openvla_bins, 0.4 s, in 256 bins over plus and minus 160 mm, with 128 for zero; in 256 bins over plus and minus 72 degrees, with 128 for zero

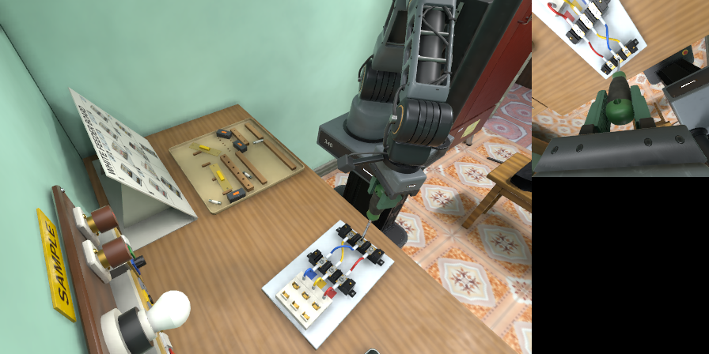R 243 38 615, -3 67 74, -21 -73 65, 31. Base. Camera 1484, 0 -70 -72

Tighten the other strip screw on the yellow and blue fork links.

127 129 127 127 186 189 59 128 128 128
